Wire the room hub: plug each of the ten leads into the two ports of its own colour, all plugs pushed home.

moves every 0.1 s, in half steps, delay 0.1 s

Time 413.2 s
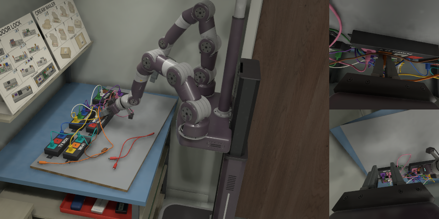C531 R495720700476597507472500404036e550613674 L427753661422559522471498404011e495658624

L504518495500502497500
L505528494498500493500
L509536492498500490500
L511540491496500489500
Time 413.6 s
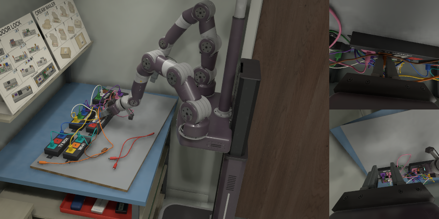C531 R496720700476597507472500404036e550613674 L427754661422558523471499404011e494659624

L512542489
hold
L511538491
L508530494493502489500
L505522494494502492500
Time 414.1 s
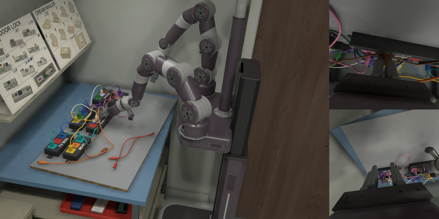C531 R496720700476597507472500404036e550613674 L427754661421557523471500404011e494660624

L505520494
hold
hold
L504508495497500495500
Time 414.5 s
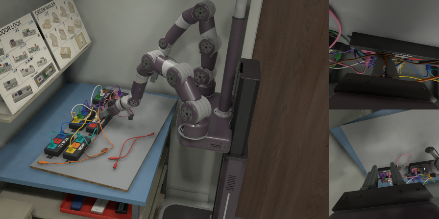C531 R496720700476597507472500404036e550613674 L427754661422558523471499404011e494659624

L503500497498500496510
L501498498500500497508
hold
hold
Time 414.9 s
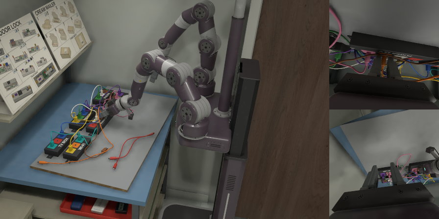C531 R495720700476597507472500404036e551613674 L427754661423560523471499404019e494659624

L501496498
L498492499
L496488499
hold
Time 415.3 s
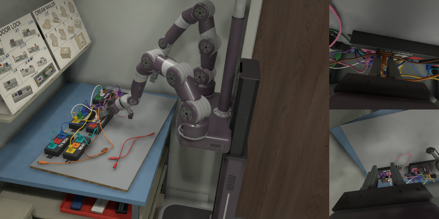C531 R495720701476597507472500404036e551613674 L427753661423560523471499404019e494658624

hold
hold
L501498498500500500481
hold
hold
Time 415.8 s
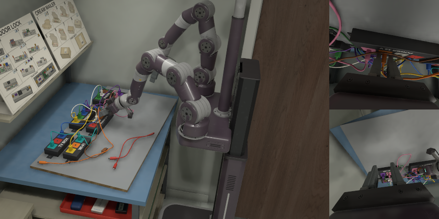C531 R495720701476597507472500404036e551613674 L427753661423560523471499404017e494657624

hold
L503502497
L503506497
L505514497498500499500
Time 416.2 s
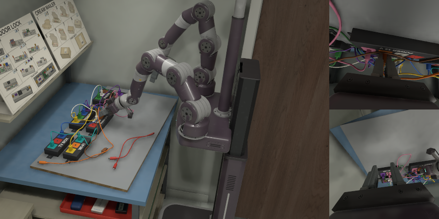C531 R495720700476597507472500404036e551613674 L427753661423560523471499404011e494657624

L508528494497500495500
L511536491
L512538489498500490500
L512540489
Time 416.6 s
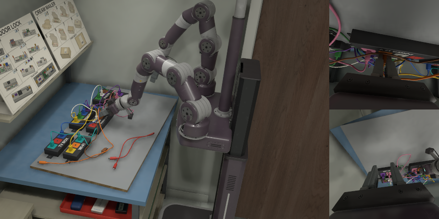C531 R496720700476597507472500404036e550613674 L427753661422558523471499404011e494659624

L512538489
L511532491493502489500
L508522494495502490500
L505518494
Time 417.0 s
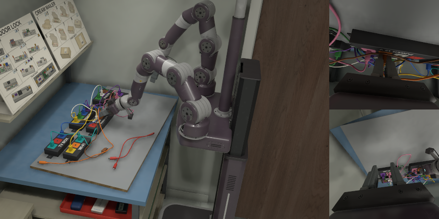C531 R495720700476597507472500404036e550613674 L427753661422558523471499404011e494659624

L505516494495500493500
L505516494497500495500
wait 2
L504506495498500499510
L503498497500500500508
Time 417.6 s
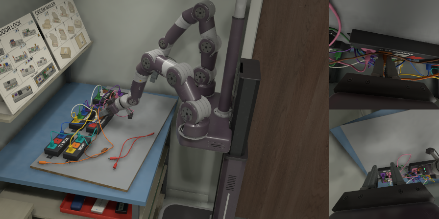C531 R495720700476597507472500404036e551613674 L427753661423559523471499404011e494658624

L508484496
L525476489
L551460483
L565446479
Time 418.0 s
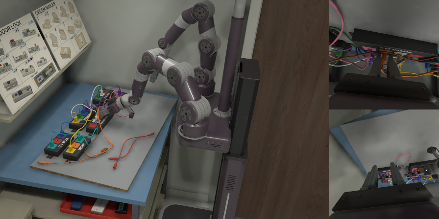C531 R495720701476597507472500404036e551613674 L429751660423559523471499404019e496656623

L547446485
L513450490496502502517
L489448482486508504500
L478440468476514506500
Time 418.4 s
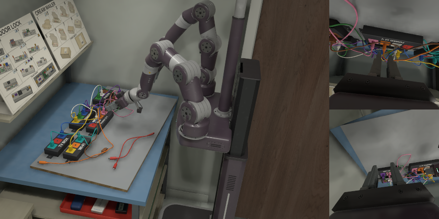C531 R495720700476597507472500404036e551613674 L438740657422559523470498405025e503644620

L476436461471518507500
L477440459469520508500
L477464459469520508500
L476490461469518508500
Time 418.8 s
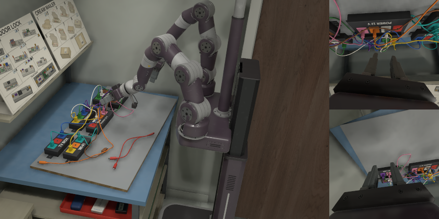C531 R495720700476597507472500404036e550613674 L433727650422559522458477412036e505634611

L476498461469518508500
L476498461469520508500
L477496462471520507500
L478496461471518507500
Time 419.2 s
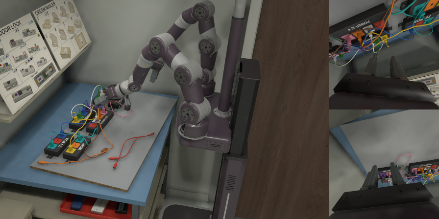C531 R495720700476597507472500404036e551613674 L427725641422559519448455428036e502633606

L478498461471518507500
L478500461471520507500
L477500459471520507500
L477500459471518507500
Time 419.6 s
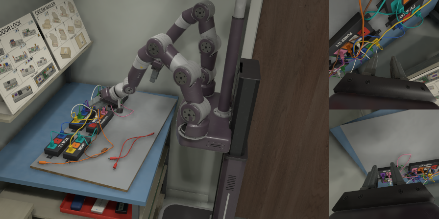C531 R495720700476597507472500404036e551613674 L422725633422560518441438449036e499633602

L477500462471518507500
L477500462469520505500
L478500461469520505500
L478500461471520507500
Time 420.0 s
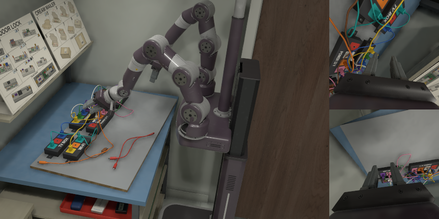C531 R495720700476597507472500404036e551613674 L416726624422560516438426474036e496633598

L477500462471520507500
L478502461469518505500
L478502461469518505500
L477502462471520507500
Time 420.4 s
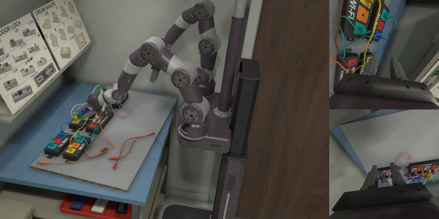C531 R495720700476597507472500404036e551613674 L411726616422561514439421502036e493634594

L478502461472520505500
L478502461471520504500
L478502461469520505500
L477504462469518505500
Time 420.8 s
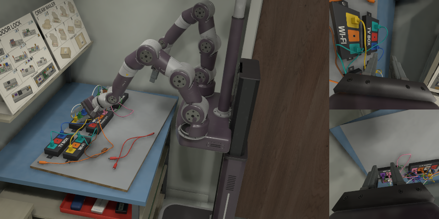C531 R495720700476597507472500404036e551613674 L405727607421561512444422529036e490635590

L477504462471518504500
L477502462471520504500
L477502462471520504500
L478504461469520503500
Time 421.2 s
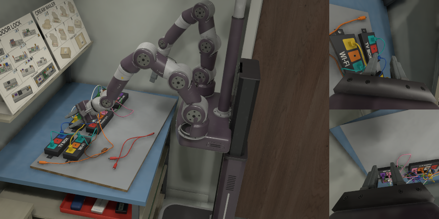C531 R495720700476597507472500404036e551613674 L400728599421561510453431555036e486638586

L478504461471520504500
L478504461471520504500
L477504462471520504500
L477506462469520503500
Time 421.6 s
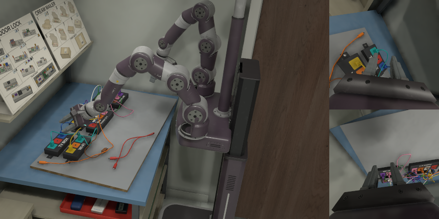C531 R495720700476597507472500404036e551613674 L394729590421561508465445576036e483640581

L477504462469518503500
L478506461471518504500
L480514462471520504500
L480524462469520503500
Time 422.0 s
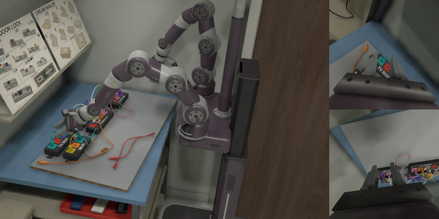C531 R495720700476597507472500404036e551613674 L389731582421561506479464591036e480643577

L477540462469520503500
L477554462470520501500
L477564462470520501500
L480564465472518502500
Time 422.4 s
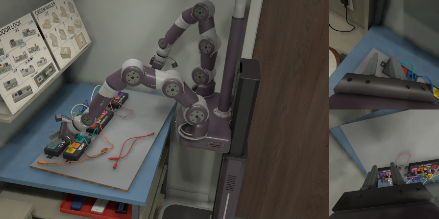C531 R495720700476597507472500404036e551613674 L383740574421562504494487599036e474652573

L490558478483510501500
L501550493
L504528501500500503500
L503508503
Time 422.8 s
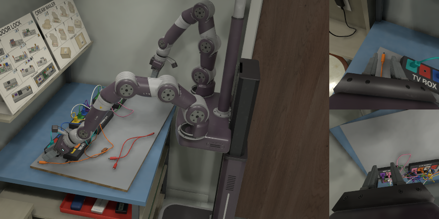C531 R495720700476597507472500404036e551613674 L380754568422562502503500600036e469663570

L502500501500500500500
hold
hold
hold
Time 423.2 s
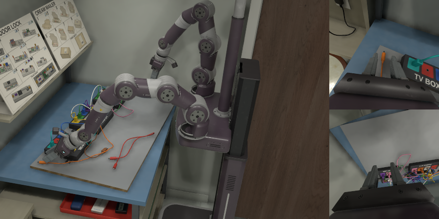C531 R495720700476597507472500404036e551613674 L380755569421561502503500600036e468665570

hold
hold
L503496503
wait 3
L489506501500500500486
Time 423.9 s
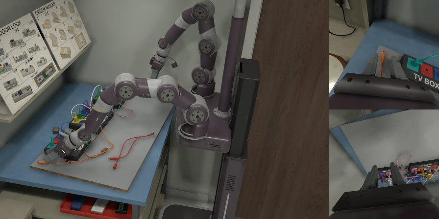C531 R495720700476597507472500404036e551613674 L380755569421561502503500600036e469665570

L476516501502502501500
L476524501
L483526499
L493518499
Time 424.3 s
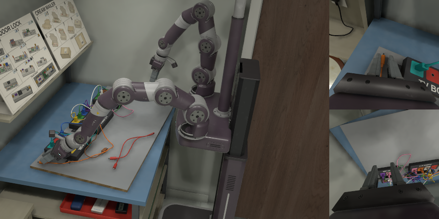C531 R495720700476597507472500404036e551613674 L376760569421561504504500600022e466670570

L500508500
hold
hold
hold
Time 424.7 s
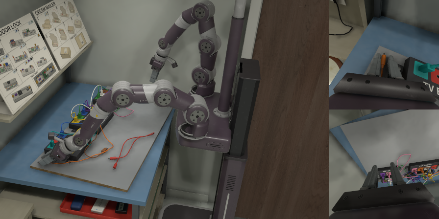C531 R495720700476597507472500404036e551613674 L375762569421561504504500600022e465673570

L502498501499500502478
hold
hold
hold
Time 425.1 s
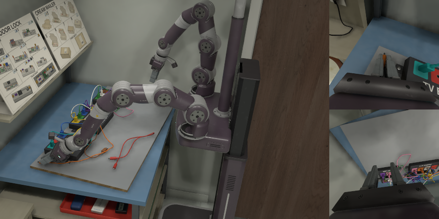C531 R495720700476597507472500404036e551613674 L375762569420561503504500600011e466673570

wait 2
L501478498
L503458500503498500500
L514438502513492498500
L524426502524484497500
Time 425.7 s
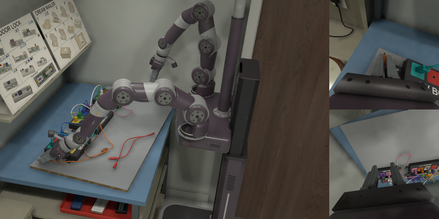C531 R495720700476597507472500404036e551613674 L375757569421561503504499600011e466670570

L530422502531480495500
L530422502531478495500
L527422502529478493500
L527428502529478493500
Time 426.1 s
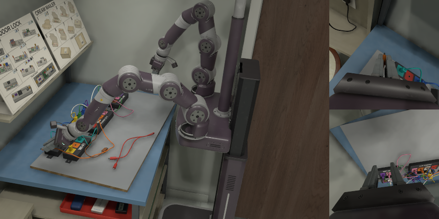C531 R495720700476597507472500404036e551613674 L381741569422562505489479597011e473654570

L527444502529478493500
L529464503531478495500
L529482503531478495500
L529492503529478493500
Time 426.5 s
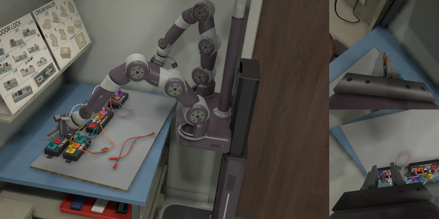C531 R495720700476597507472500404036e551613674 L387729570424564506472459587011e479643570

L527496502529478493500
L526498504529478493500
L527498505526478494500
L527498505526478494500
